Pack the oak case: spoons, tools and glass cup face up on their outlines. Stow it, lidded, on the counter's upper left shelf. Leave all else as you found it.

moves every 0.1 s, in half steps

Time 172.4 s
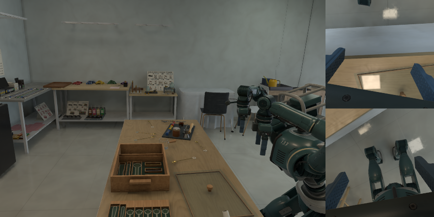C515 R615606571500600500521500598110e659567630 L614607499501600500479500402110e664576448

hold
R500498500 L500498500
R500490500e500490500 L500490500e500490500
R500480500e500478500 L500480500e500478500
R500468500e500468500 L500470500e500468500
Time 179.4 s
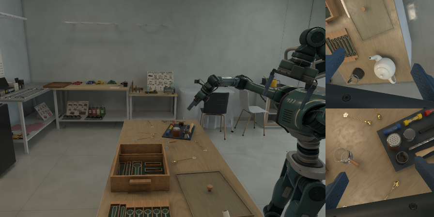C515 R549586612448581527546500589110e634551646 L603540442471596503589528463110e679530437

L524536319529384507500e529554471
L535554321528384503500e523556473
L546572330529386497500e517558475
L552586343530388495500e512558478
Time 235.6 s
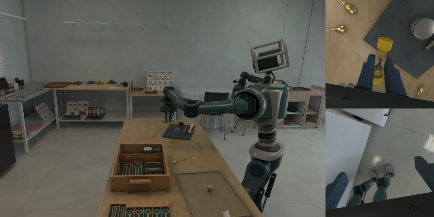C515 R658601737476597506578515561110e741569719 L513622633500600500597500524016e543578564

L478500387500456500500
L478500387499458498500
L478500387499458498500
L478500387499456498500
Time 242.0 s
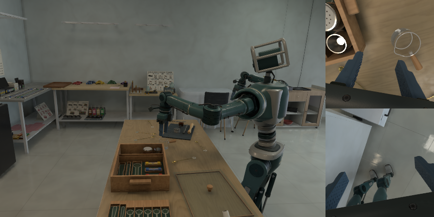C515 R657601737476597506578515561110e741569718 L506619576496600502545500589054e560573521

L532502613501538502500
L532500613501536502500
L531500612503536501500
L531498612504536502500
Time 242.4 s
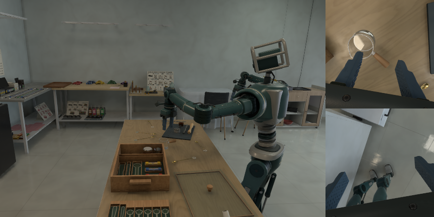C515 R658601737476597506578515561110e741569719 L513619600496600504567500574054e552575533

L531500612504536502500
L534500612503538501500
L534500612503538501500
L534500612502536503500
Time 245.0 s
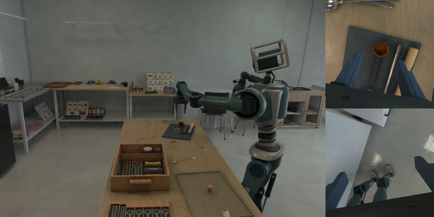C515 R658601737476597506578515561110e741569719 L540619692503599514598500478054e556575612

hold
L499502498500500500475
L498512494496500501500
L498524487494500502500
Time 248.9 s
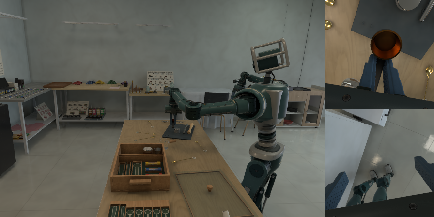C515 R658601737476597506578515561110e741569719 L521623625500600500600500496012e544578554

L466500391500490500500
L466500391500490500500
L466500391500490500500
L465500389498490501500
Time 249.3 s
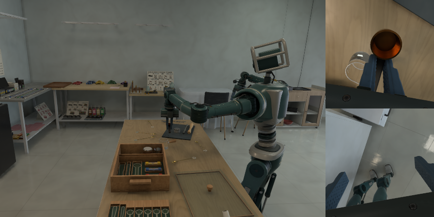C515 R658601737476597506578515561110e741569719 L514623602500600501600500503012e550576537

L465500389498490501500
L465500389500490500500
L466500391500488500500
L466500391498488501500
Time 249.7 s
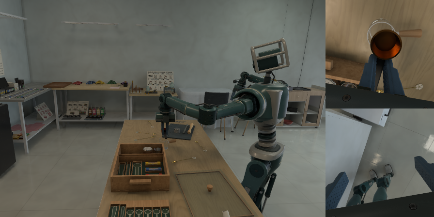C515 R658601737476597506578515561110e741569719 L507623579500600501599500511012e558574524

L466500391498490501500
L466500391500490500500
L465500389500490500500
L465500389500490500500
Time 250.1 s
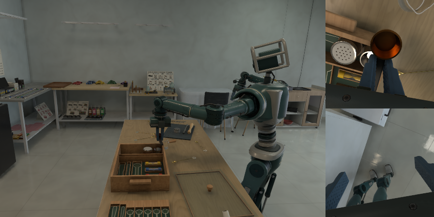C515 R658601737476597506578515561110e741569719 L499623556500600501598500518012e563572516

L466500391498490501500
L466500391498490501500
L466500391498490501500
L466500391500488500500
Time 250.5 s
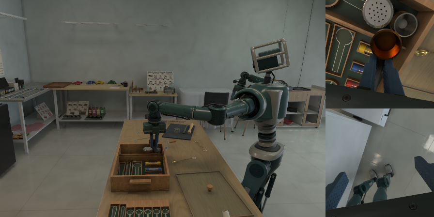C515 R658601737476597506578515561110e741569719 L492623533500600500597500525012e565571514

L468500401500490500500
L470500412500492500500
L480500437498494501500
L489500462
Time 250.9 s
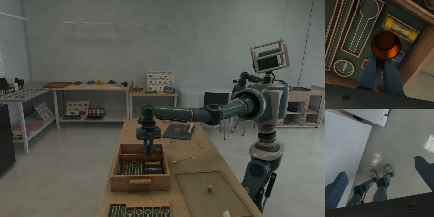C515 R657601737476597506578515561110e741569719 L486623514500600501595500532012e561572519

L493500483497498499500
hold
hold
hold
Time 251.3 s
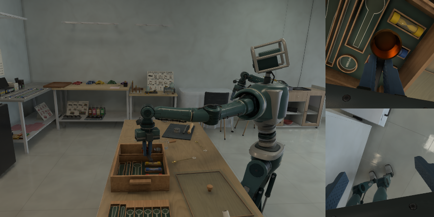C515 R658601737476597506578515561110e741569719 L485623512500600500595500533012e560573520

B499501499
B493504494
B483512483
B472520470
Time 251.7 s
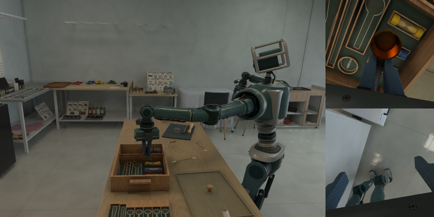C515 R661601734477597506579515560110e744569714 L484623513500600499595500531012e559573519

B463528459
B457532453
B454535450
B456533452
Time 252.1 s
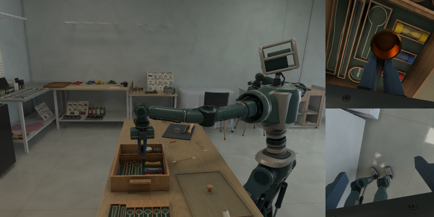C515 R682601712477597509586515549110e762569682 L478623516500600500598500518012e553573513

B461529458
B469523467
B480515478
B492506490
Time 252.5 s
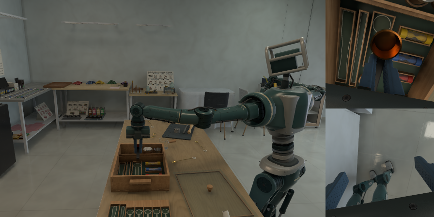C515 R697601693478597512590515540110e773569655 L474623518500600500600500508012e548573508

hold
hold
hold
hold
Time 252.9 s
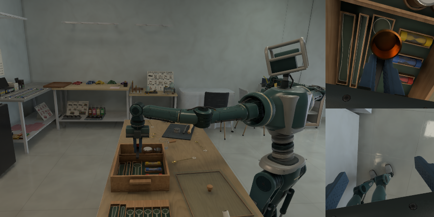C515 R697601694479597511591515539110e773569655 L473623520500600500600500508012e548573509

hold
hold
hold
L497510502
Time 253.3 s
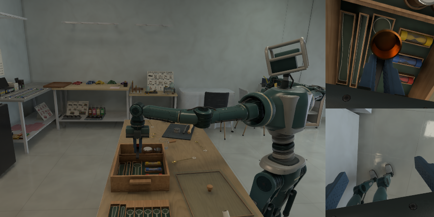C515 R697601694479597511591515540110e773569655 L473623519500600500600500508012e548573509

L494522506
L494542506
L497556502501500502500
L498564501
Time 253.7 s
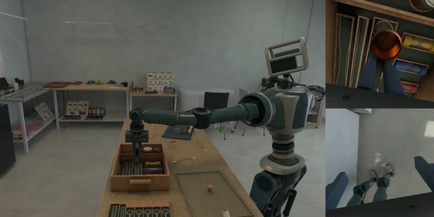C515 R697601694479597511591515540110e773569654 L472631520500600500600500508012e547575510

L500562500
L500550500
L500534500
L500516500
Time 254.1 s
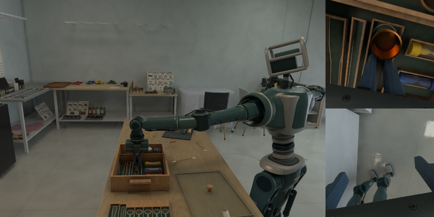C515 R697601693479597511591515540110e773569654 L473642520500600500600500508012e547577511

hold
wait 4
L499498503
hold
hold
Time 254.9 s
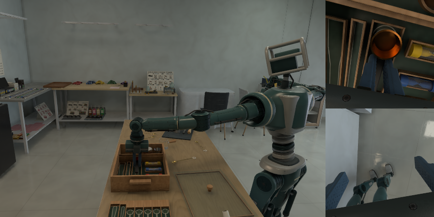C515 R697601693479597511591515540110e773569654 L472642521500600500600500508012e547578511

hold
L500504500
L500508500
L500512500
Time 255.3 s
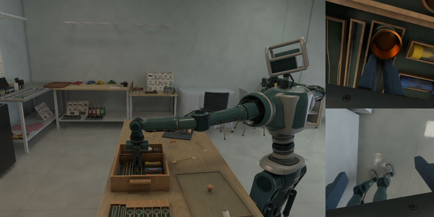C515 R697601693479597511591515540110e773569654 L472643521500600500600500508012e547578512

L499514498
L499514498
L500512500500500500510
L501506502500500500504
